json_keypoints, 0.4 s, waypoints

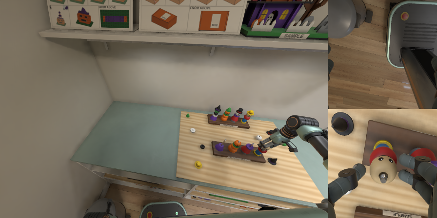R 399 -644 934, 0 0 -100, -6 100 0, 43, tips 0 -30 145, 12 29 146, -12 29 147. L 124 249 761, 0 0 -100, -1 -100 0, 126, tips 0 75 145, 12 -74 147, -12 -74 147. Base. Camera 132 -6 1569, 70 -4 -71, -5 -100 0
{"right": {"points": [398.8, -644.2, 1054.3, 400.9, -675.3, 934.2, 397.3, -612.9, 934.3], "thumb": [0.0, -30.5, 145.0], "index": [11.5, 29.1, 146.4], "middle": [-11.5, 29.1, 146.5]}, "left": {"points": [124.2, 248.7, 880.8, 123.5, 175.9, 760.7, 124.8, 322.0, 761.0], "thumb": [0.0, 75.1, 145.4], "index": [11.5, -74.1, 146.5], "middle": [-11.5, -74.1, 146.5]}, "base": [0.0, 0.0, 0.000]}

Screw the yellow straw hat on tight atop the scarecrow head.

{"right": {"points": [400.8, -624.0, 1084.3, 401.9, -658.2, 964.3, 398.4, -590.0, 964.2], "thumb": [0.0, -33.5, 145.0], "index": [11.5, 32.2, 146.3], "middle": [-11.5, 32.2, 146.5]}, "left": {"points": [124.7, 249.0, 880.8, 124.6, 176.1, 760.7, 124.6, 322.2, 760.9]}, "base": [-0.1, -0.1, 0.000]}
